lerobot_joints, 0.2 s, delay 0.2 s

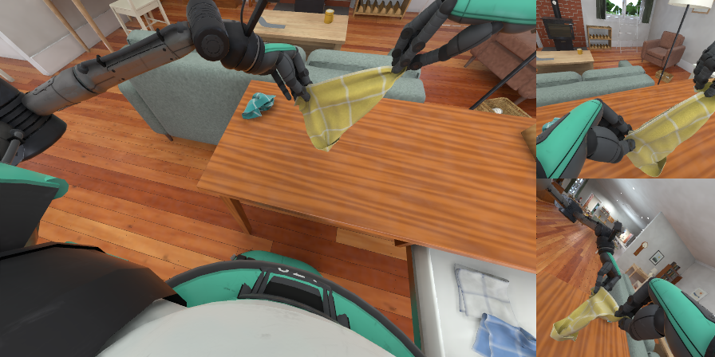R joints 87 66 -68 107 131 -50 -50, 490 -114 1097, 17 45 -88, 18 86 47, 0, tips 11 41 124, 24 48 125, 4 52 126, -12 47 121, -28 49 109. L joints 73 57 -64 121 70 -50 72, 489 38 1019, -9 -66 -75, -99 11 3, 0, tips 16 -39 125, 23 -52 126, 4 -46 125, -12 -47 122, -28 -49 109. Torso joints 243. Base. Head 15 54. Camera 122 19 1277, 46 15 -87, 26 -97 -3
{"right_j1.pos": 86.6, "right_j2.pos": 66.5, "right_j3.pos": -67.9, "right_j4.pos": 107.3, "right_j5.pos": 131.3, "right_j6.pos": -50.3, "right_j7.pos": -49.5, "right_grip.pos": 0, "right_thumb_x.pos": 11.5, "right_thumb_y.pos": 40.8, "right_thumb_z.pos": 124.3, "right_index_x.pos": 23.6, "right_index_y.pos": 47.7, "right_index_z.pos": 124.9, "right_middle_x.pos": 4.5, "right_middle_y.pos": 52.3, "right_middle_z.pos": 126.1, "right_ring_x.pos": -12.5, "right_ring_y.pos": 46.5, "right_ring_z.pos": 121.2, "right_little_x.pos": -27.9, "right_little_y.pos": 48.6, "right_little_z.pos": 109.1, "left_j1.pos": 73.2, "left_j2.pos": 57.5, "left_j3.pos": -64.2, "left_j4.pos": 120.8, "left_j5.pos": 70.1, "left_j6.pos": -49.8, "left_j7.pos": 71.8, "left_grip.pos": 0, "left_thumb_x.pos": 15.9, "left_thumb_y.pos": -39.3, "left_thumb_z.pos": 124.5, "left_index_x.pos": 23.2, "left_index_y.pos": -52.2, "left_index_z.pos": 126.3, "left_middle_x.pos": 4.1, "left_middle_y.pos": -46.2, "left_middle_z.pos": 125.0, "left_ring_x.pos": -12.4, "left_ring_y.pos": -47.3, "left_ring_z.pos": 122.0, "left_little_x.pos": -28.1, "left_little_y.pos": -49.0, "left_little_z.pos": 109.5, "t1.pos": 242.9, "forward.pos": 0.0, "left.pos": 0.0, "turn_left.pos": 0.0, "pan.pos": 15.1, "tilt.pos": 54.0}

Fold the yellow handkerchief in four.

{"right_j1.pos": 89.8, "right_j2.pos": 72.7, "right_j3.pos": -74.4, "right_j4.pos": 116.9, "right_j5.pos": 118.3, "right_j6.pos": -36.9, "right_j7.pos": -28.1, "right_grip.pos": 0, "right_thumb_x.pos": 17.3, "right_thumb_y.pos": 58.8, "right_thumb_z.pos": 117.6, "right_index_x.pos": 20.3, "right_index_y.pos": 37.8, "right_index_z.pos": 120.8, "right_middle_x.pos": 4.7, "right_middle_y.pos": 45.8, "right_middle_z.pos": 123.0, "right_ring_x.pos": -12.5, "right_ring_y.pos": 46.5, "right_ring_z.pos": 121.2, "right_little_x.pos": -27.9, "right_little_y.pos": 49.4, "right_little_z.pos": 109.1, "left_j1.pos": 80.6, "left_j2.pos": 54.5, "left_j3.pos": -64.0, "left_j4.pos": 119.2, "left_j5.pos": 73.5, "left_j6.pos": -61.2, "left_j7.pos": 63.8, "left_grip.pos": 0, "left_thumb_x.pos": 16.8, "left_thumb_y.pos": -60.2, "left_thumb_z.pos": 116.5, "left_index_x.pos": 20.2, "left_index_y.pos": -39.2, "left_index_z.pos": 121.4, "left_middle_x.pos": 4.6, "left_middle_y.pos": -41.9, "left_middle_z.pos": 122.8, "left_ring_x.pos": -12.4, "left_ring_y.pos": -47.2, "left_ring_z.pos": 122.0, "left_little_x.pos": -28.0, "left_little_y.pos": -49.0, "left_little_z.pos": 109.5, "t1.pos": 244.5, "forward.pos": 0.1, "left.pos": 0.1, "turn_left.pos": 0.0, "pan.pos": 15.0, "tilt.pos": 54.0}
